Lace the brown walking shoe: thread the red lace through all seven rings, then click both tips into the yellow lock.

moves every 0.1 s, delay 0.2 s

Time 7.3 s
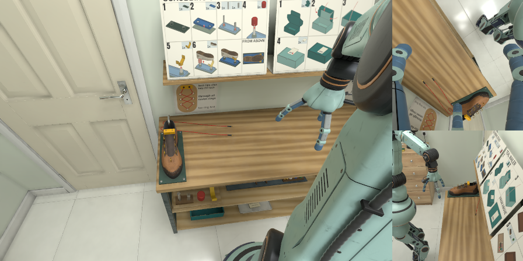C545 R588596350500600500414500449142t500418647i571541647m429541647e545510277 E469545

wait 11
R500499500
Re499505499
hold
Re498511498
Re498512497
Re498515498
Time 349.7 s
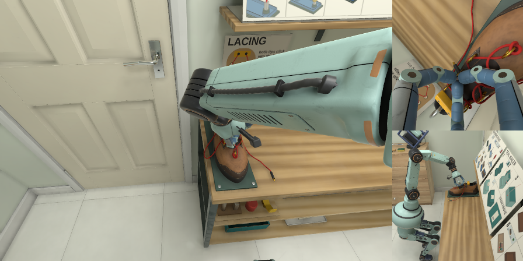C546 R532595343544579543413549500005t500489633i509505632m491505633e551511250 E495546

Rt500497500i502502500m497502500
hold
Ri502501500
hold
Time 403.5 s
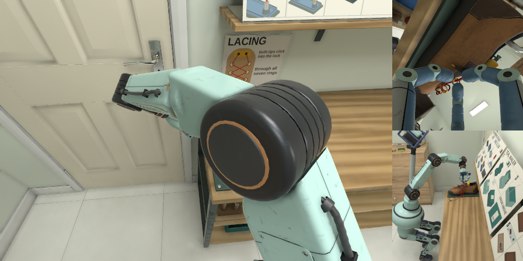C546 R512597348581557512554418519015t500484633i513508633m486508633e519534281 E495546

R510503501499500503500
R506502501
hold
hold
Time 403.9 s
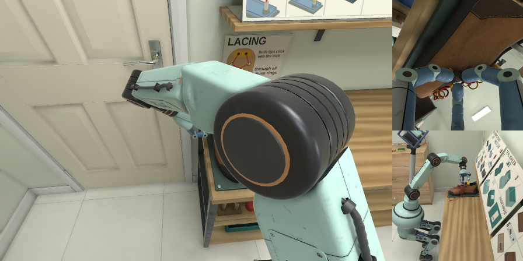C546 R516599349577562511560422521015t500484633i513508633m486508633e522532280 E495546

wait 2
R501500500
R502501500
R503501500
hold
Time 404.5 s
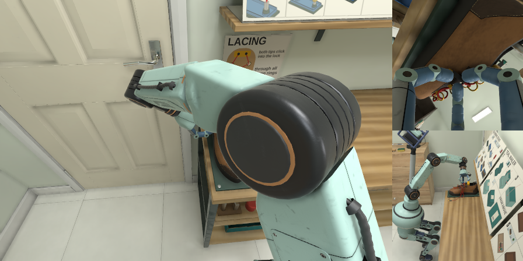C546 R517599349577563511560423521015t500484633i513508633m486508633e523531280 E495546

hold
hold
hold
hold
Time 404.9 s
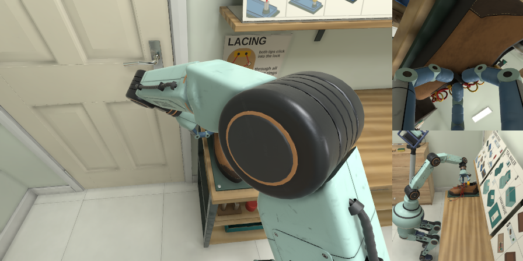C546 R518600349577563511560423520015t500484633i513508633m487508633e523531280 E495546

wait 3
Rt500505500i496497500m504497500
hold
Rt500505500i495497500m504497500
Rt500505500i495497500m505498500
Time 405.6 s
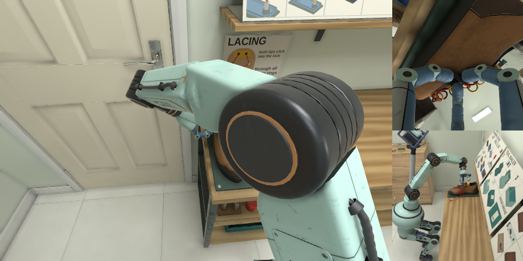C546 R518600349577563511560423520014t500485633i513508633m487508633e523531280 E495546

Rt500505500i495497500m505498500
Rt500505500i500500499m500500499
Rt500505500
Rt500505500
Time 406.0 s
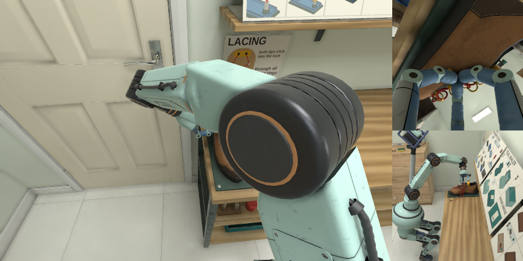C546 R517600349577563511560423520004t500491633i509505635m491505634e523531280 E495546

Rt500505500
Rt500505500
Rt500502498i495497496m504498497
Ri493496495m506497496
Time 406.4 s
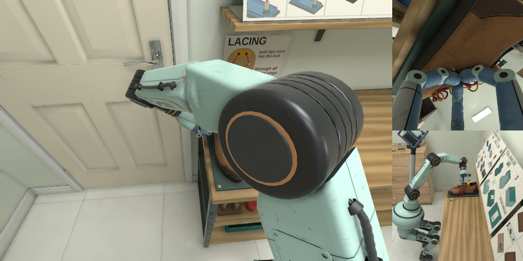C546 R517600349577563511560423521003t500496632i511506634m490506633e523531280 E495546

hold
Rt500502499
R501500500t500503499i492496495
Rt500503498i491495494m507498496
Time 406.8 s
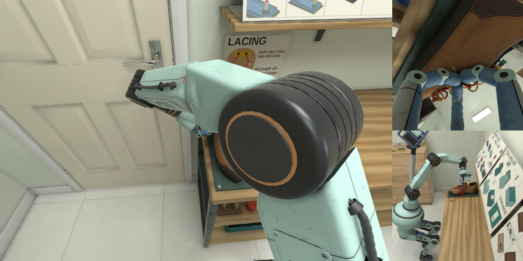C546 R517600349577563511560423521002t500496631i511506633m490505632e523531280 E495546

hold
Rt500504497i490494493m509497495
hold
Rt500505497i489494491m510497493
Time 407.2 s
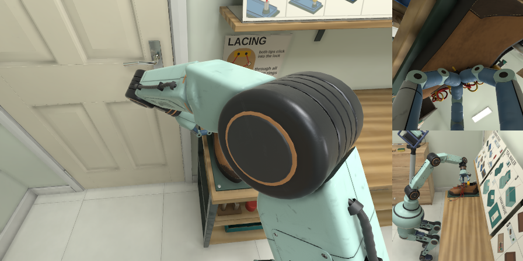C546 R517600349577563511560423521002t500496631i510506633m490505632e523531280 E495546

Rt500504497i491495493m508498495
Rt500501499i497498498m503499498
R500500500t500499500i501501500m499501500
Rt500496500i503502500m497502500
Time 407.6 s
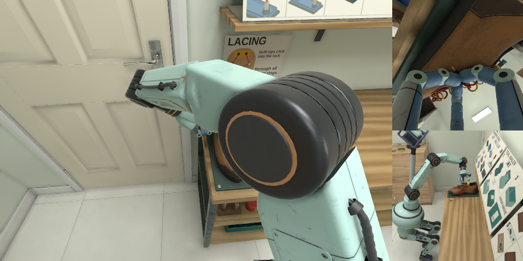C546 R517599349577563511560423521001t500497631i511505633m490504632e523531280 E495546

Rt500495500i505503500m495503500
Rt500491501i503502500m497502500
Rt500492501i501501499m499501500
Ri499500499
